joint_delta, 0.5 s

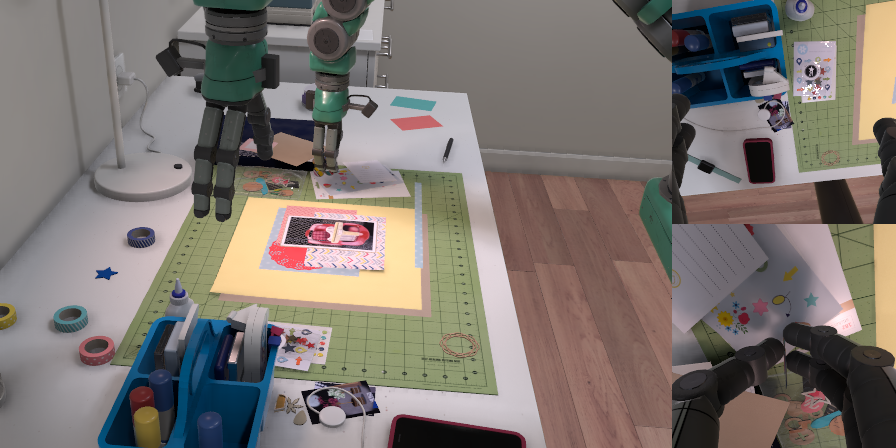R joints 3 17 9 18 -15 19 -91, 681 -366 795, 0 -2 -100, 14 99 -2, 0, tips 0 -9 144, 12 8 146, -12 8 146. L joints -5 14 2 11 -2 31 84, 710 185 1026, 0 0 -100, -14 -99 0, 126, tips 0 75 145, 12 -74 147, -12 -74 147. Camera 529 900 1377, 9 -87 -49, -99 -13 4

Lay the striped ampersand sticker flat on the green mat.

R500500500500500501500502t500501501i500500501m500500500
